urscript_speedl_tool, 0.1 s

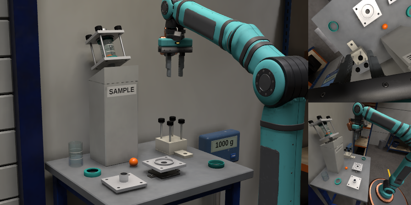R 73 196 1527, 0 100 0, -97 0 -26, 32. Camera 529, 0 19 98, 100 -1 0

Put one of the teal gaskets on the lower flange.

speedl(in_tool([0.015, -0.074, 0.086, 0.00, 0.00, 0.00]), a=5)
rq_move(212)
